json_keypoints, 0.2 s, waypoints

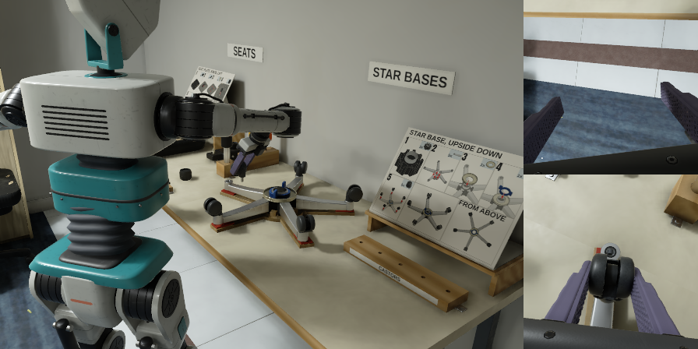R 632 -157 117, 22 50 -84, 91 -41 0, 47. L 399 279 170, 40 4 -92, -41 -89 -22, 128. Base. Camera -875 -650 692, 90 24 -35, 26 -97 1
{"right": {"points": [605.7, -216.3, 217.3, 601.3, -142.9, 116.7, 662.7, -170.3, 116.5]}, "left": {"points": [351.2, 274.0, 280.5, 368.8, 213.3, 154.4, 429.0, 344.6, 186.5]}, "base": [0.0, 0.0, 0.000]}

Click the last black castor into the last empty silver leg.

{"right": {"points": [616.0, -190.9, 218.3, 616.2, -119.7, 117.5, 668.8, -143.2, 117.4]}, "left": {"points": [351.3, 274.3, 280.3, 368.9, 213.6, 154.3, 429.1, 345.0, 186.3]}, "base": [0.1, 0.1, 0.000]}
